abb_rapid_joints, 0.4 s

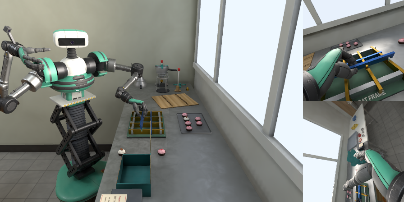R joints 35 58 34 127 75 -89 120, 426 -341 496, 68 73 -4, 66 -63 -40, 96, tips 15 -12 123, 21 106 124, 4 106 125, -13 107 122, -28 104 102. L joints 83 47 -99 114 13 -84 130, 565 155 68, 50 -13 -85, -69 -65 -31, 3, tips 14 -38 124, 23 -56 125, 7 -56 125, -10 -43 56, -22 -42 51. Torso joints 272. Base. Camera 1518 -777 660, -64 69 -35, 73 68 0
T_ROB_R: MoveAbsJ [35.0,58.5,34.1,126.7,75.2,-88.5,120.3], vmax, fine, tool0;
T_ROB_R: g_MoveTo 96.0;
T_ROB_R: Set_thumb [14.9,-12.0,123.1];
T_ROB_R: Set_index [21.1,105.7,124.2];
T_ROB_R: Set_middle [3.9,106.3,125.3];
T_ROB_R: Set_ring [-12.6,106.7,121.6];
T_ROB_R: Set_little [-28.1,104.4,102.2];
T_ROB_L: MoveAbsJ [82.5,46.5,-99.1,114.4,12.9,-83.7,130.1], vmax, fine, tool0;
T_ROB_L: g_MoveTo 3.2;
T_ROB_L: Set_thumb [14.2,-37.6,124.0];
T_ROB_L: Set_index [23.2,-56.0,124.6];
T_ROB_L: Set_middle [6.7,-55.7,125.1];
T_ROB_L: Set_ring [-10.0,-43.3,55.7];
T_ROB_L: Set_little [-21.8,-41.7,51.0];
Set_torso [271.5];
Set_base [0.0,0.0,0.0];

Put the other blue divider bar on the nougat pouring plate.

T_ROB_R: MoveAbsJ [35.0,58.5,34.2,126.7,75.2,-88.6,120.3], vmax, fine, tool0;
T_ROB_L: MoveAbsJ [81.6,46.0,-99.6,113.5,11.7,-83.5,130.6], vmax, fine, tool0;
T_ROB_L: g_MoveTo 0.0;
T_ROB_L: Set_thumb [16.2,-51.6,119.0];
T_ROB_L: Set_index [22.0,-50.0,122.8];
T_ROB_L: Set_middle [5.9,-47.8,121.2];
T_ROB_L: Set_ring [-10.2,-43.5,55.5];
T_ROB_L: Set_little [-21.4,-41.7,51.0];
Set_base [0.1,0.0,0.0];
